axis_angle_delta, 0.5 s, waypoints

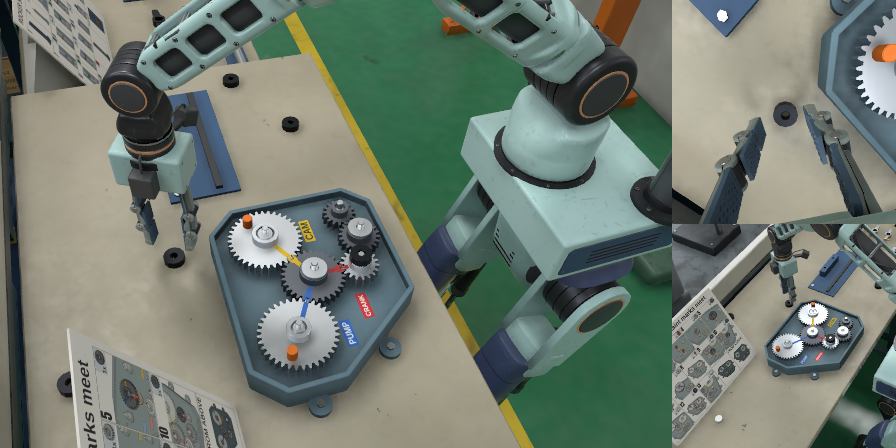R 573 -109 62, -2 0 -100, -87 49 2, 48. Base. Camera 605 551 828, -27 -60 -75, -94 34 7

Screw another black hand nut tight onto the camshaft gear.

position: 0.1 0.5 -3.7; rotation: -0.29 -0.61 0.74 0.8
